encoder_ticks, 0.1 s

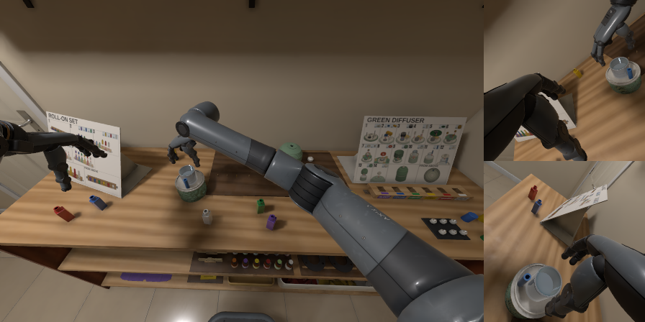R joints 73 4 -52 65 67 -66 -9, 585 228 174, -1 -1 -100, 26 96 -1, 80, tips 17 -2 123, 28 95 125, 6 95 125, -13 40 67. L joints -6 57 37 135 67 -99 20, 427 428 292, -1 1 -100, -100 0 1, 96, tips 17 13 122, 29 -106 123, 6 -107 125, -18 -107 121. Torso joints 703. Base. Head 2 43. Camera 133 2 603, 73 2 -68, 3 -100 0
2884,2088,1459,2788,2809,1294,1948,80,17,-2,123,28,95,125,6,95,125,-13,40,67,1983,2697,2469,3581,2806,916,2272,96,17,13,122,29,-106,123,6,-107,125,-18,-107,121,703,0,0,2048,2067,2538

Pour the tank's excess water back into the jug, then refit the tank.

2876,2086,1454,2793,2802,1301,1952,80,17,-1,123,28,95,125,6,95,125,-13,40,67,1983,2697,2469,3581,2806,916,2272,96,17,13,122,29,-106,123,6,-107,125,-18,-107,121,703,0,0,2048,2067,2538
